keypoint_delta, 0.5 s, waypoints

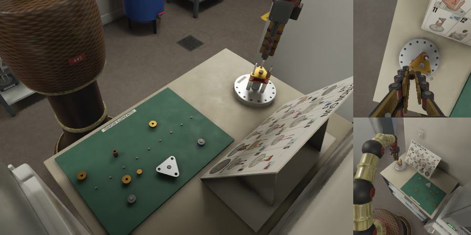R 303 502 685, -1 100 0, -45 0 -89, 11. Base. Camera 666, 2 78 63, 100 -2 0

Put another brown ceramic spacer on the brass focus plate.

R500532500496500491505500510 B500500500
